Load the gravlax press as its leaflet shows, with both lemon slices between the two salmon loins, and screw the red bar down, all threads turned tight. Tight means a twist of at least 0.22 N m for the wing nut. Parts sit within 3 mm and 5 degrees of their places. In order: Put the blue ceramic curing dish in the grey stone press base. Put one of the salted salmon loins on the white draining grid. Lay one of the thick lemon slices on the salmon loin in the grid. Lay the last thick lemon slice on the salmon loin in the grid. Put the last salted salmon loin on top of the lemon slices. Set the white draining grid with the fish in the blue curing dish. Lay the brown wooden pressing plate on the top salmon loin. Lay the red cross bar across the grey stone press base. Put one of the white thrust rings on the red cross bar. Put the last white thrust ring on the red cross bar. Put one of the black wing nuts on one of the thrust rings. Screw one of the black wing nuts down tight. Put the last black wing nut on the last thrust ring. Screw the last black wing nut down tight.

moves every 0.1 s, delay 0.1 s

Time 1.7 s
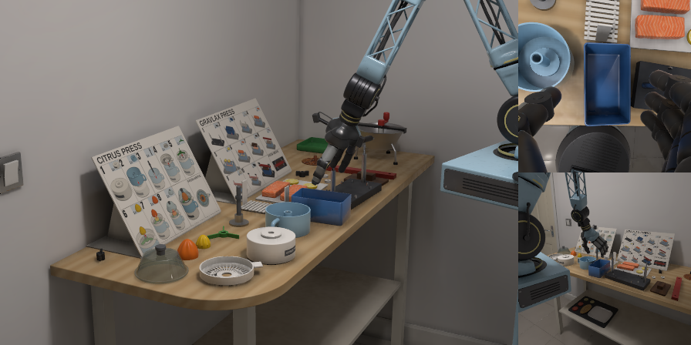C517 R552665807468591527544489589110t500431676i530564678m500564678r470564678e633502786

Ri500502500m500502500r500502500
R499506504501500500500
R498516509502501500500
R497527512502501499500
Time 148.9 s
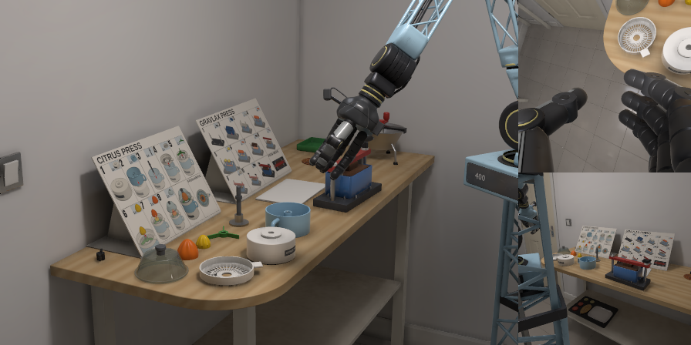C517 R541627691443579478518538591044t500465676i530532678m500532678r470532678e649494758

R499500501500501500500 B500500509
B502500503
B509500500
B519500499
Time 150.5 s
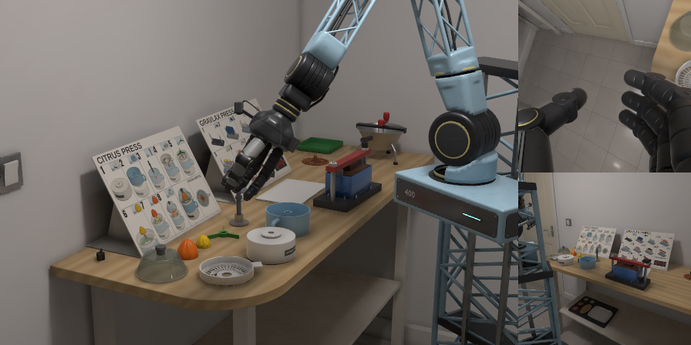C517 R487627652443579477516538591044t500465676i530532678m500532678r470532678e593494722

B529500499
B517500500
B506500499
B501500494
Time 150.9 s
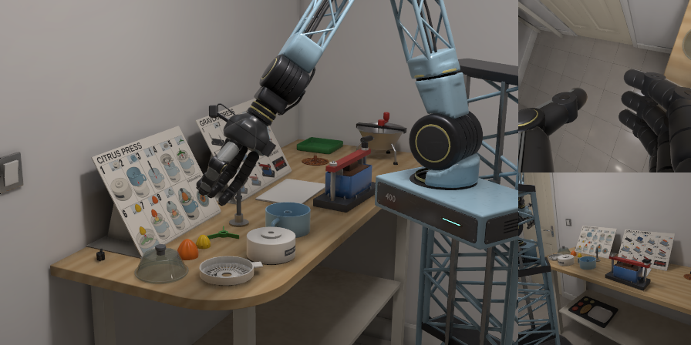C517 R476627645443579477516538591044t500465676i530532678m500532678r470532678e582494715

B500500485
B500500474
R499500501 B499500465
B499500456
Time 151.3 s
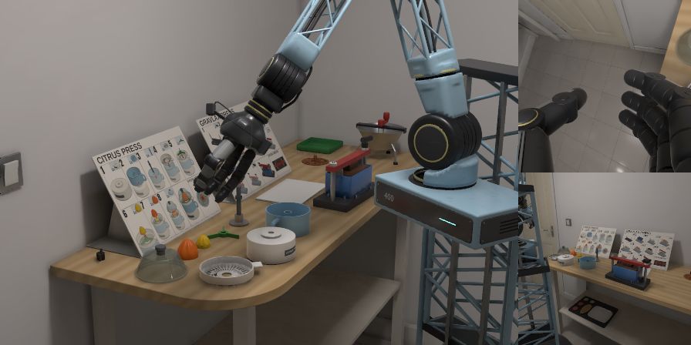C517 R473627651442579480520538590044t500465676i530532678m500532678r470532678e582494717

R500500501 B499500448
B500500441
R500500501 B500500435
B500500430
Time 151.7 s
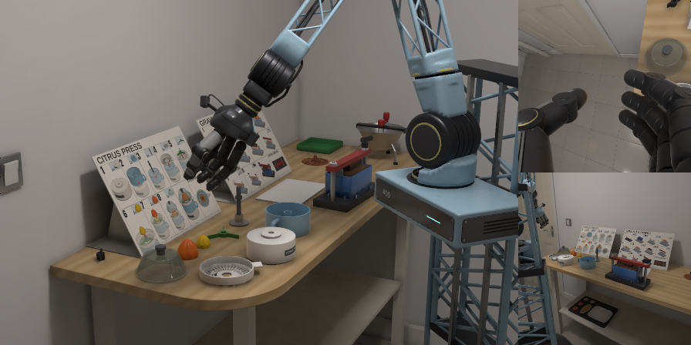C517 R467627675440579488533538586044t500465676i530532678m500532678r470532678e584494724

B500500426
B500500424
R500500501 B500500423
B500500424
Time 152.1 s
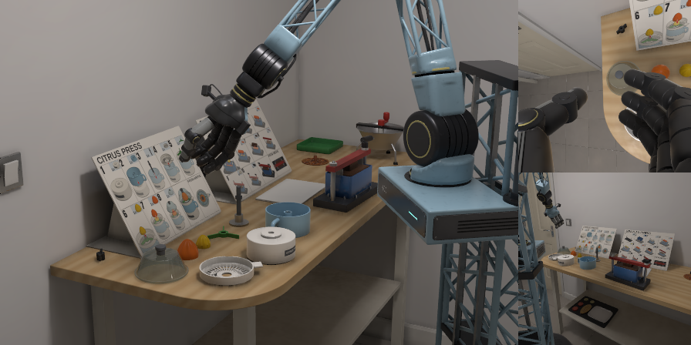C517 R463627711439579502551538577044t500465676i530532678m500532678r470532678e588494733

B500500426
R500500499 B500500429
B500500433
B500500438
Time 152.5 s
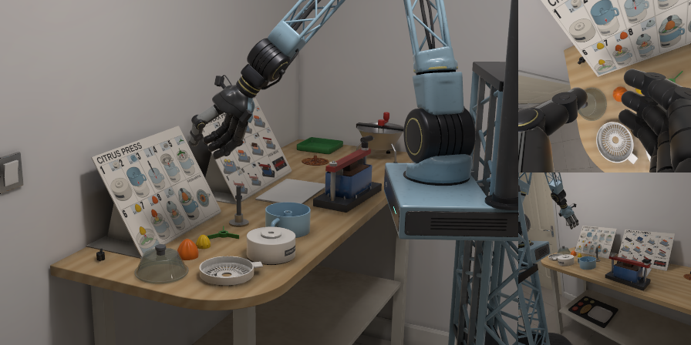C517 R468627747441579515567538564044t500465676i530532678m500532678r470532678e594494741

B500500445
B500500453
R500500499 B500500462
B500500471
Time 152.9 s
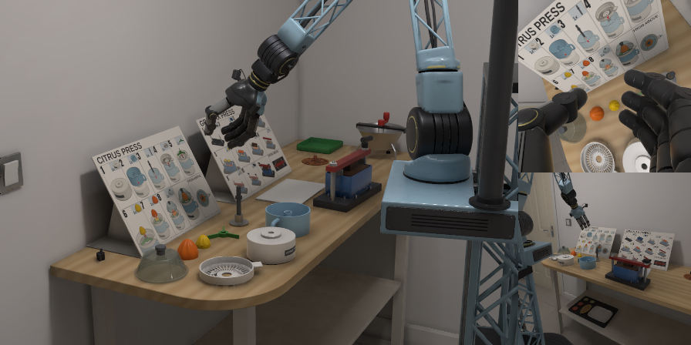C517 R476627773444579525577538552044t500465676i530532678m500532678r470532678e600494746

B500500480
R500499499 B500500490
R499499498
hold
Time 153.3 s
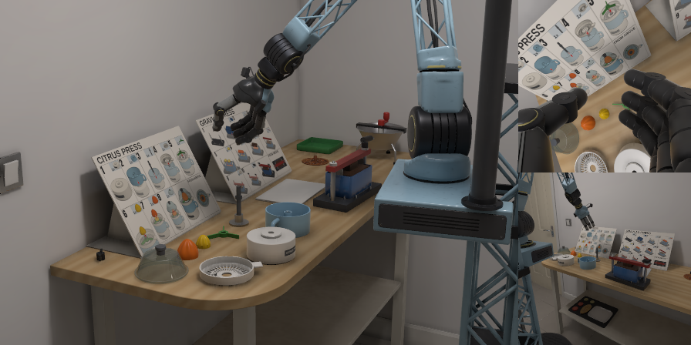C517 R481627783446579528580538547044t500465676i530532678m500532678r470532678e602494747

hold
hold
R497498489t500502500i500498500m500498500r500498500
R494495477t500501500i500501500m500499500r500500501
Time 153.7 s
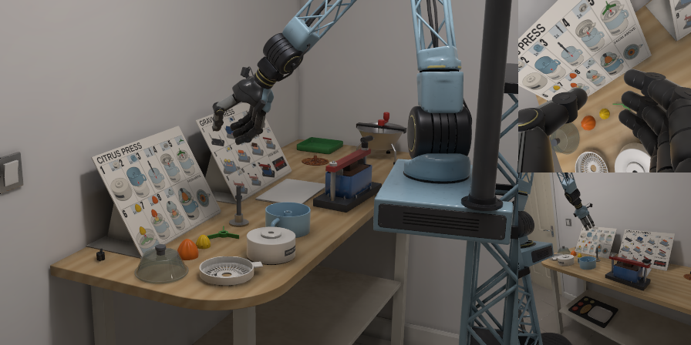C517 R480627782446579528580538547044t500465676i530532678m500532678r470532678e602494747

R488495464502497498500t500503500i500499500m500498500r500499500
R483497457504494495500t500501500m500499500r500499500
R479502457505490493500i500501500m500500501r500499500
R477506459507486491500t500503500i500498500m500498500r500497500
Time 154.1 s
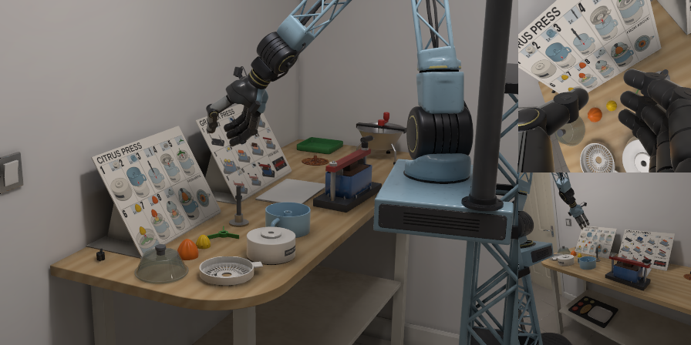C517 R476625768447580528579534551040t500467676i530532678m500531678r470531678e599494744

R476509463508482488500t500501500i500499500r500498500
R475511465509479486500i500500501r500499500
R474513467510477485500t500504499i500498500m500497499r500498499
R473514468510476485500t500501500m500499500r500499500
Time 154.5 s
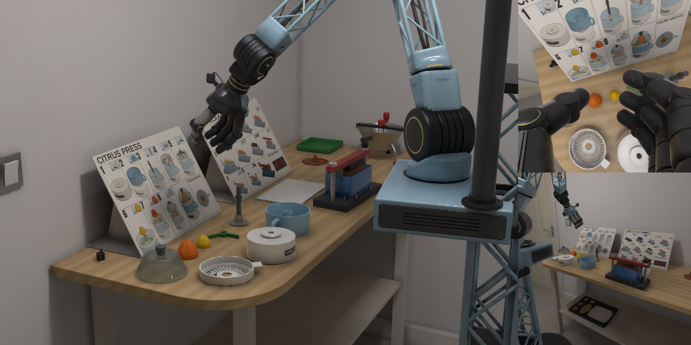C517 R465629752454585526567514573037t500469676i530531678m500529678r470529678e586501759

R471516470509476485500t500503500m500499500r500498500
R471517473508475485500t500499500i500499500r500500501
R470518474507474486500i500499500
R470520475506474486500r500501500
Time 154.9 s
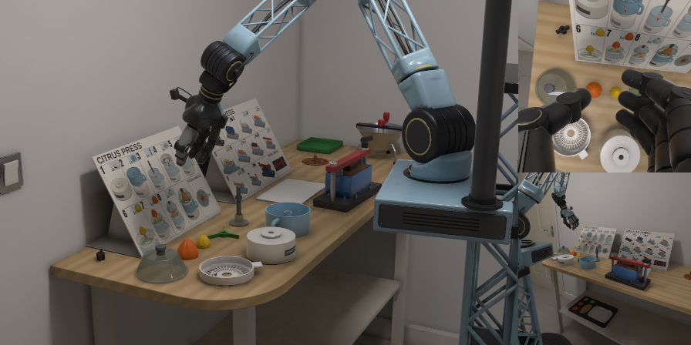C517 R453635739465591524537490592034t500471675i530529678m500528678r470528678e564514771

R469521477506474486500
R469522479505473487500
R469522480504473487500t500500501
R468523482503473487500
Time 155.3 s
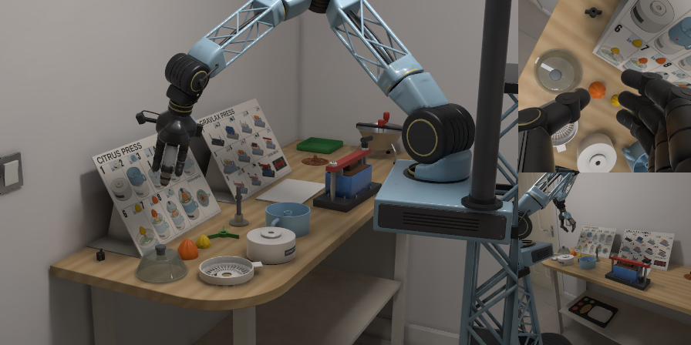C517 R440645729476595521495478597035t500469675i530529678m500528678r470529678e542531775

R467524483502473487500
R467525485502473488500
R465527488501473489500
R462529490500474489500
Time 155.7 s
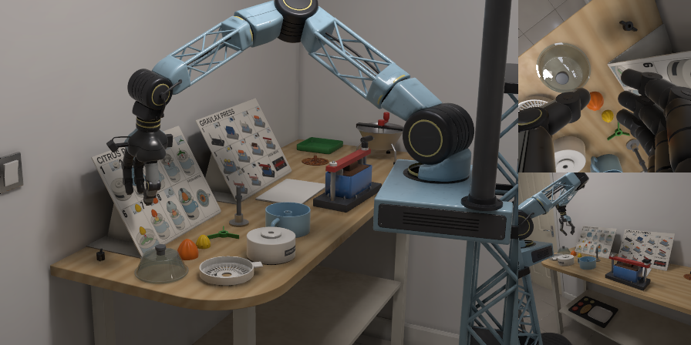C517 R426655722489598517453479586035t500469676i530529678m500528678r470529678e523550773

R460531494499477490500
R459532498499482492500
R460531505499489495500
R461530513500494498500m500501500
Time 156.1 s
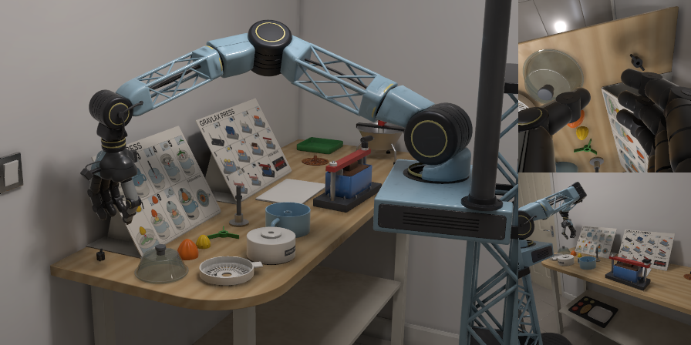C517 R412667719499599515427489567035t500469676i530529678m500528678r470529678e506572765

R469524517500498500500
R479515517
R488507512
hold
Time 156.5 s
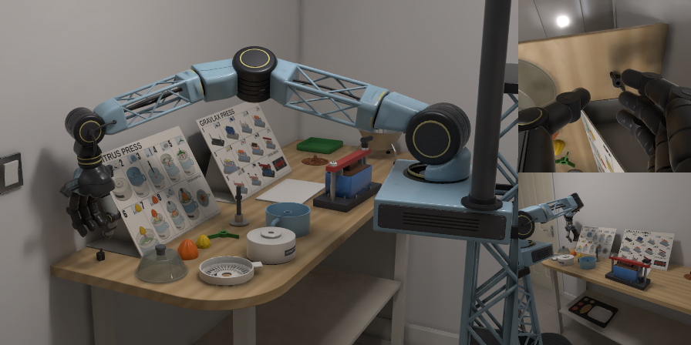C517 R397680725503599513421494561036t500469676i530529678m500529678r470529678e499586759

R499500502
hold
hold
hold
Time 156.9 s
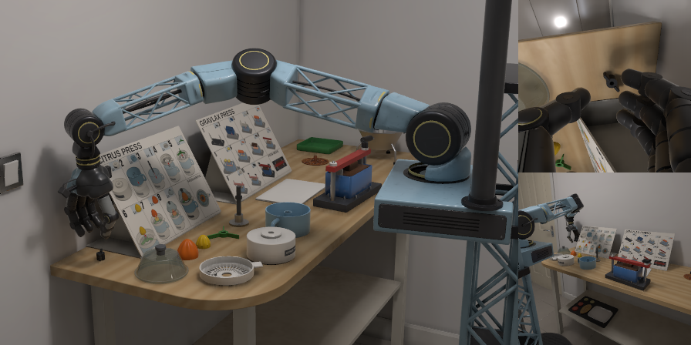C517 R396680727502599514421493561036t500469676i530529678m500529678r470529678e499587759

R500508507
R499517514500501500500
R498527519
R497532518500501500500
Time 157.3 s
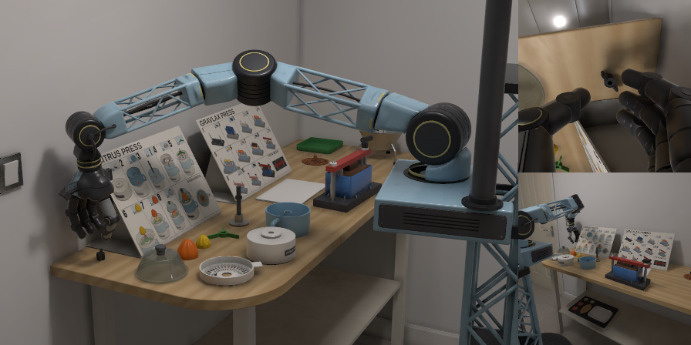C517 R396683729502599514421493561036t500469676i530529678m500529678r470529678e499589760

R499531511
R500525504
R500517500
R500511500
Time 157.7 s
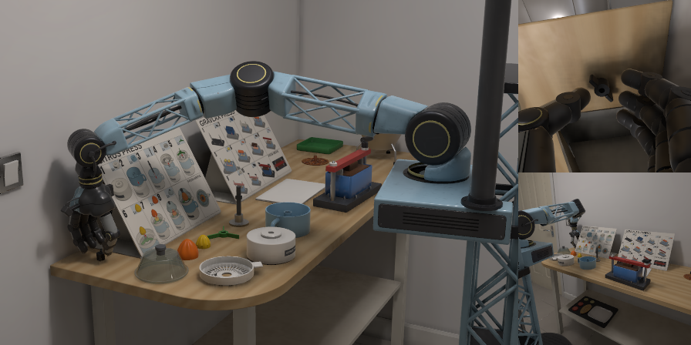C517 R395697735503599514422494562036t500469676i530529678m500529678r470529678e498596762

hold
hold
R500500500
hold
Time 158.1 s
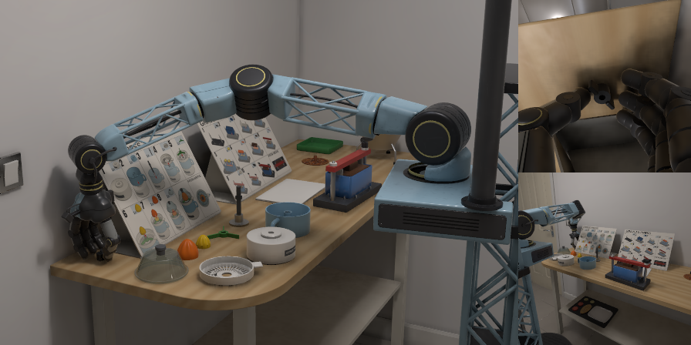C517 R395699735502599514422493562036t500469676i530529678m500529678r470529678e498598761

Rt500502500i500499500m500499500r500498500
Rt500506500i500496500m500496500r500495500
R500501499
Rt500506500i500496500m500496500r500495500
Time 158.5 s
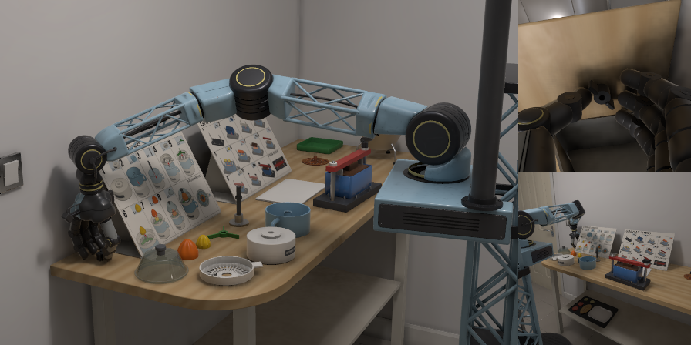C517 R395700735502599514422493562031t500472676i530527678m500527678r470526678e498598761

R500501500t500506500i500496500m500496500r500495500
Rt500506500i500496500m500496500r500495500
Rt500506500i500496500m500496500r500495500
Rt500506500i500496500m500496500r500495500
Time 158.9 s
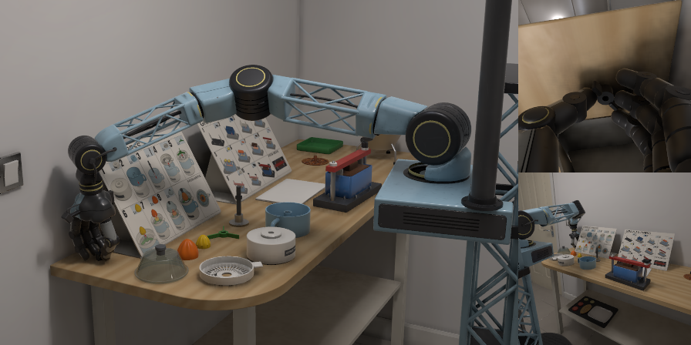C517 R395700734502599514422493562021t500478676i530522678m500522678r470520678e497598761

Rt500501500i500496500m500501500r500495500
Ri500496500r500495500
Ri500496500r500495500
Ri500496500m500499500r500495500
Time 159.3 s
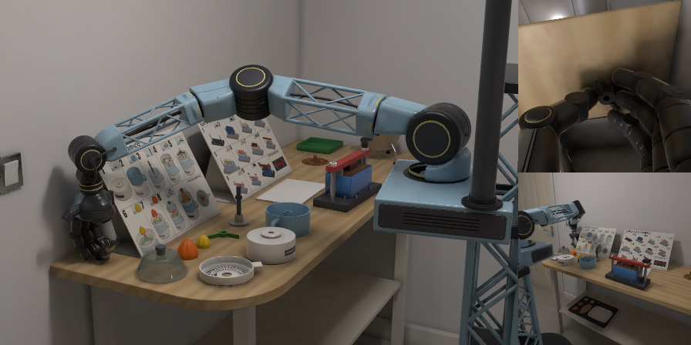C517 R395700734502599514422493562020t500480676i530518678m500523678r470515678e497598761

Ri500496500r500495500
Ri500496500r500495500
Ri500496501r500495500
R500500500i500496501r500497500
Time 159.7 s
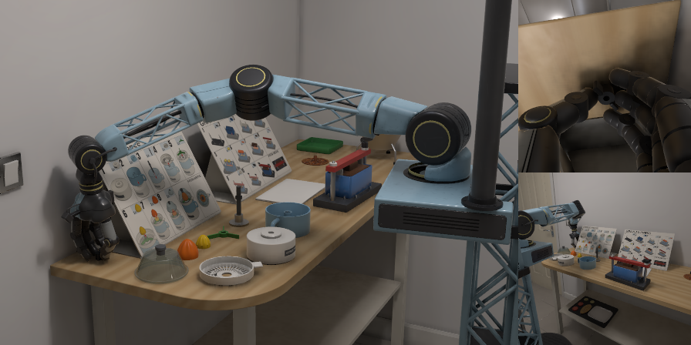C517 R395700735502599514422493562020t500479676i530514678m500523678r470510678e498598761

R501493499i500495500
R502483497i500494500
R503469493t500505498i500498499m500497499r500498499
R507460487t500508497i500498498m500495499r500496498
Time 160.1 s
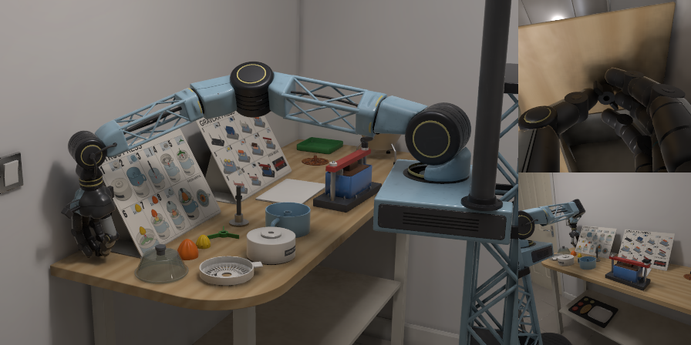C517 R395695734502599514422493562020t500479676i530509679m500523678r470507678e498596762

R515456482t500511496i500498498m500494498r500495498
R523455481t500509497
R532458486m500492497
R539462491500501501500t500506498m500490497
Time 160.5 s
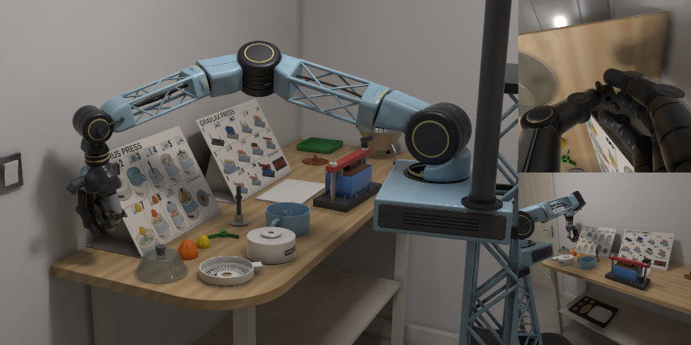C517 R401678727501599514422492562017t500484675i530507677m500524679r470503676e502582764

R544468499500500504500i500499500r500499500
R547472506500500506500
R548477513500500509500
R548481518501500511500
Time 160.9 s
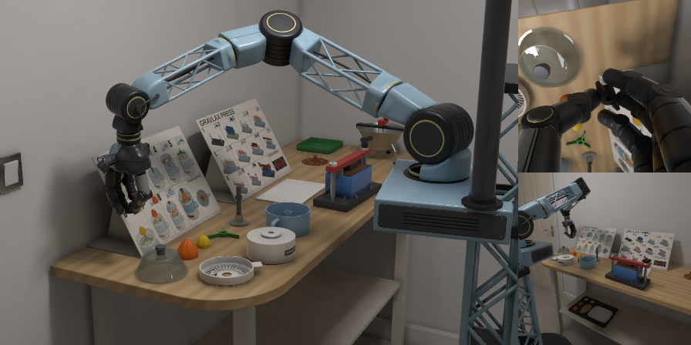C517 R421663726493599515423485562017t500484675i530506677m500524678r470501676e515564775

R549484525502499512500
R548487530502499513500
R547489534503500513500
R545491536504500513500
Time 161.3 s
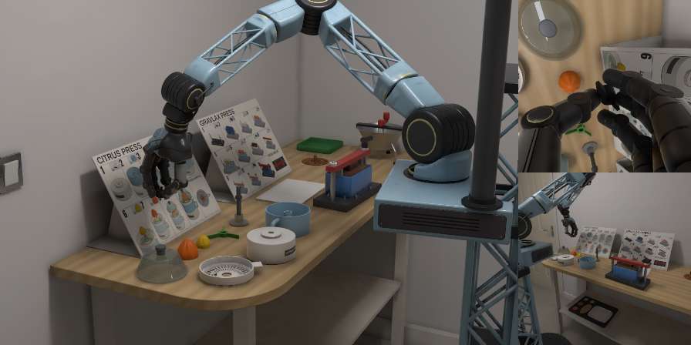C517 R438656735475595518426470560017t500484675i530506677m500524678r470501676e539544787

R543493536505500512500e557467510
R543493537506500511500e554471506
R542494539506501509500e551474503
R540495539506501507500e547478502
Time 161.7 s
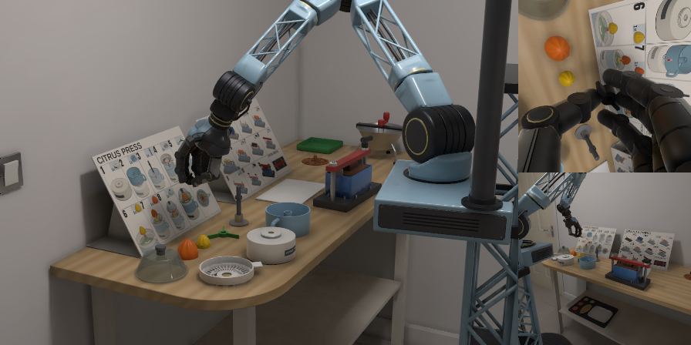C517 R459652753456586526434450556017t500484675i530506677m500524678r470501676e564529791

R539495539506501503500e543482500
R538495540506502500500e541483497
R538496540506502498500e539483494
R538497540505502497500e538484492
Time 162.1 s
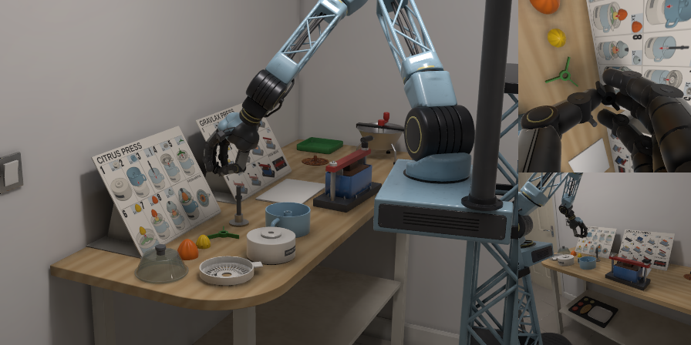C517 R476650770453582533438442553017t500484675i530506677m500524678r470501676e584521792

R539497539504503496500e536484489
R539497538503503494500e534484486
R539498538502502491500e531485484
R539499538500502489500e528487485
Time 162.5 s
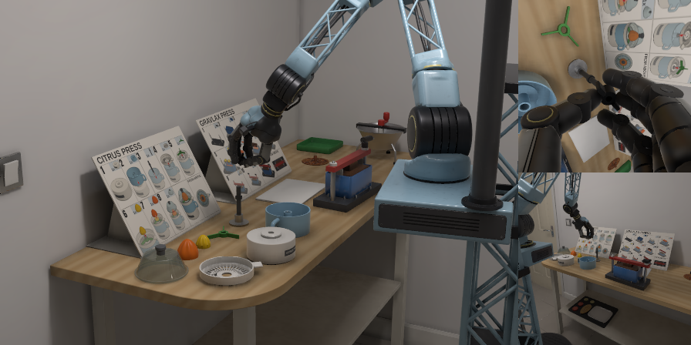C517 R491649785458582539436443552017t500484675i530506677m500524678r470501676e600514787

R540499537497503488500e527490488
R541500536496503487500e527496495
R540501536495502487500m500489497r500499500
R541502536494502487500
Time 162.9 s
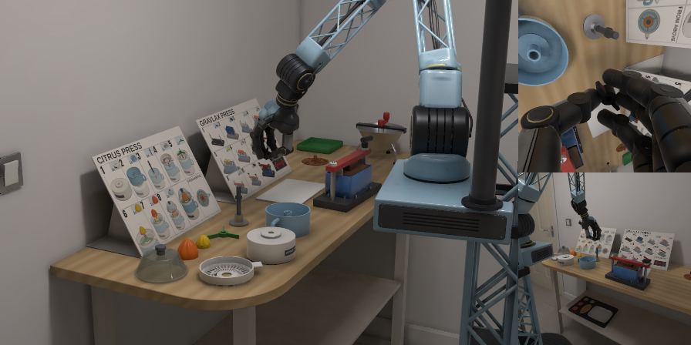C517 R511649803476590537428458556017t500484675i530506677m500524678r470501676e613510783

R541502537493502488500
R541502536492501489500
R541503536491501490500
R541504536491501491500
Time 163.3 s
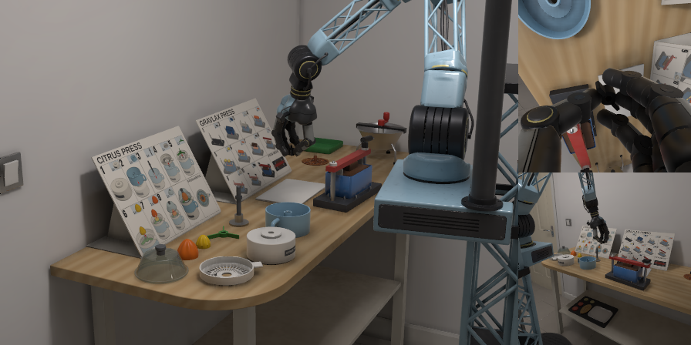C517 R530650819492596527424476560017t500484675i530506677m500524678r470500676e626514788

R541505537492501492500
R541506537493501493500
R541506536495501496500
R540506535497501498500
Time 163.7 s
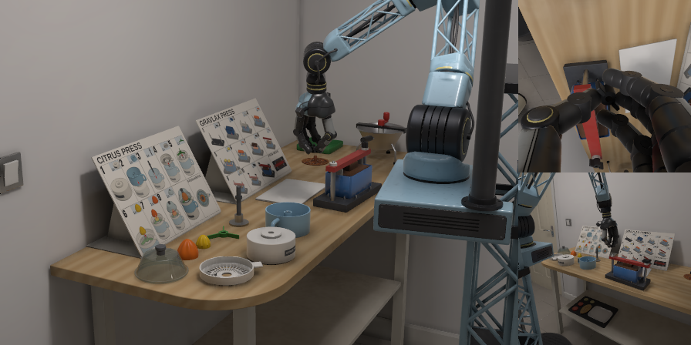C517 R548652834502599516423492563017t500484675i530506677m500524678r470500676e639523795

R533505528
R523503521500500499500
R512502511
hold
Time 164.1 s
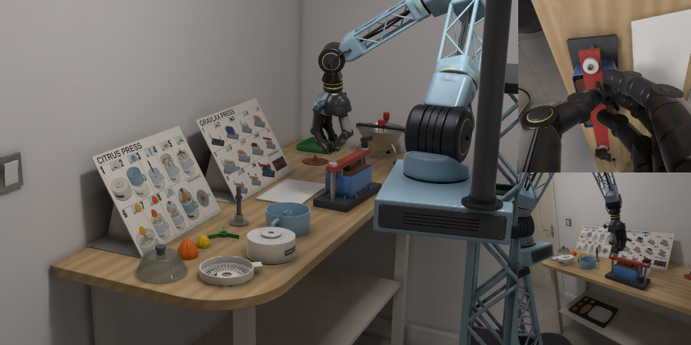C517 R561654845503599513423494564017t500484675i530506677m500524678r470500676e650528796

hold
hold
R500503492502500501500
R501506484502500502500
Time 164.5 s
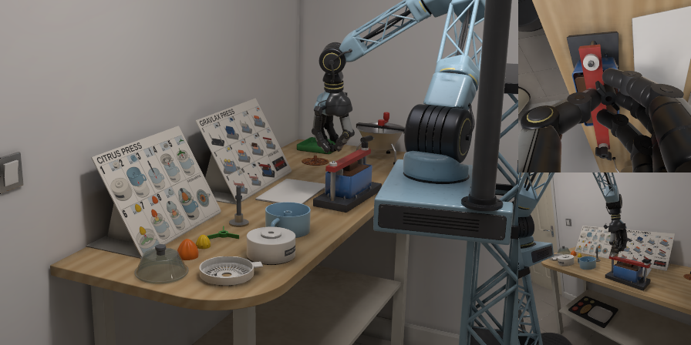C517 R561654845503599514423494564017t500484675i530506677m500524678r470500676e650528796

R501507479502500503500t500505499i500499500m500488497
R500507480502500503500
R500508486502500503500
R500508492t500507497m500489496
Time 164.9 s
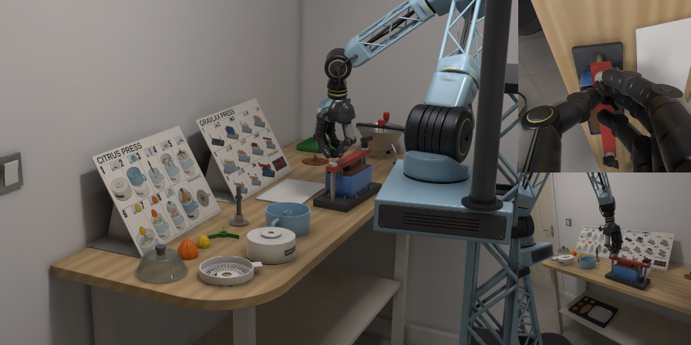C517 R561657838500599517423489563017t500483676i530505677m500523679r470500676e651525793

R500508497
R500507500
R500504500
hold
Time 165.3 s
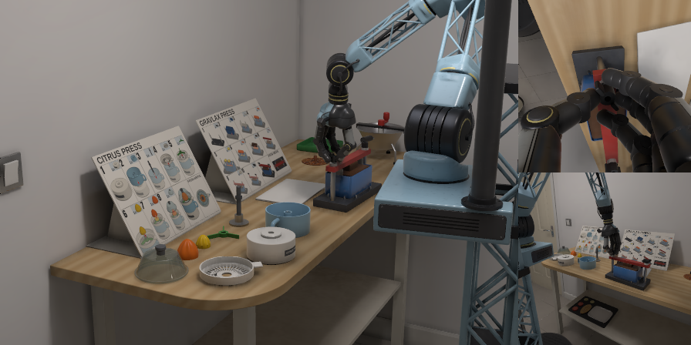C517 R561660836498598518424487563016t500483675i530505677m500523678r470500676e651526793

R500502500
hold
R500501500500502500500
R499501500500514500500
R498501500500527500500
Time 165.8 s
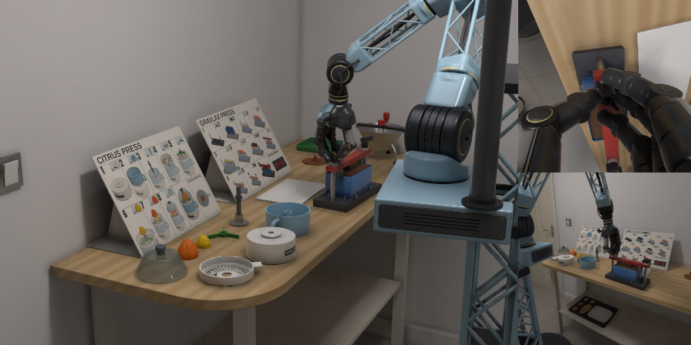C517 R561660836499598518426487566016t500483675i530505677m500523678r470500676e651525793

R497501499500537500500
R497501500500542500500
R496501500500545499500
R496501501500548499500
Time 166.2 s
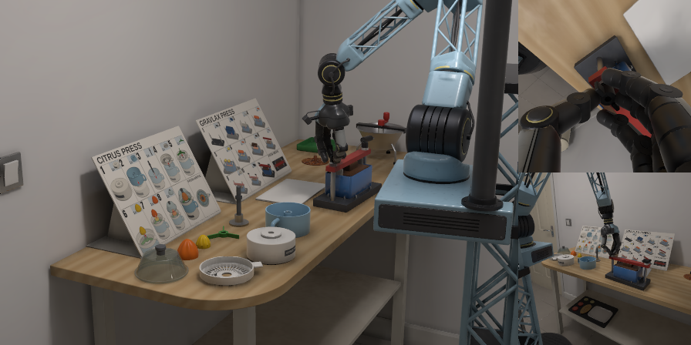C517 R561661835508598516472487595016t500483675i530505677m500523678r470500676e640521792

R496501501500547500500
R496500502500541500500
R497499502500532500500
R497497501500517500500
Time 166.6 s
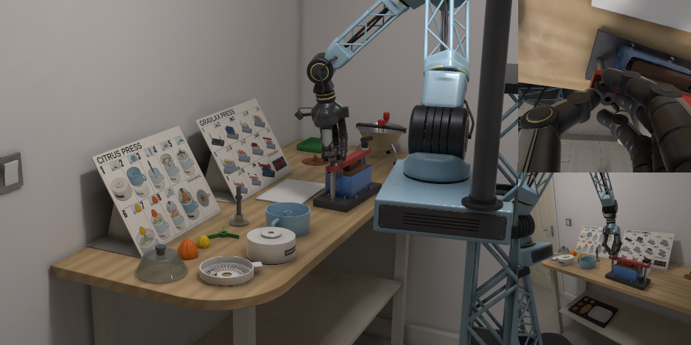C517 R560661836516598507534487593017t500483675i530505677m500523678r470500676e629518792

R498495500
R498496500501501500500
hold
R498497500
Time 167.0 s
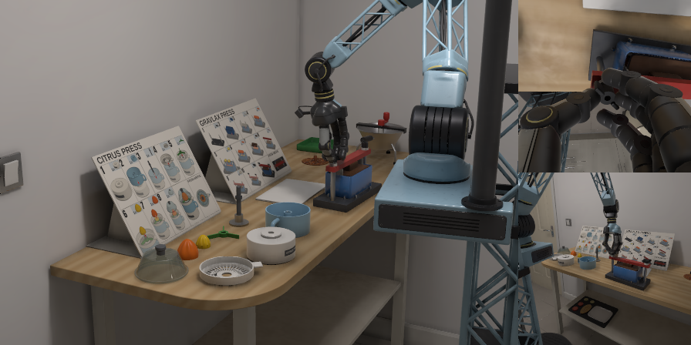C517 R560660836517598506543487589017t500482676i530505677m500523678r470500676e627518792

hold
Rt500505499m500492498r500499500
Rt500501500m500498500r500499500
Rt500499500m500501500r500501500
Ri500501500
Rt500499499i500502500m500501499r500502500
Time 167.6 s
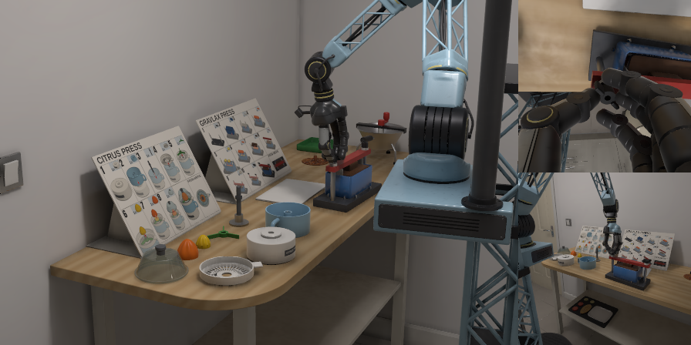C517 R559660836517598507543487589019t500482676i530505677m500524679r470500676e627518792

Rt500499499r500502500
Rt500496500i500505500m500504500r500505500
Rt500493500i500511501m500507500r500512501
Rt500490500i500518501m500509500r500518501
Rt500488500i500519501m500510499r500523501
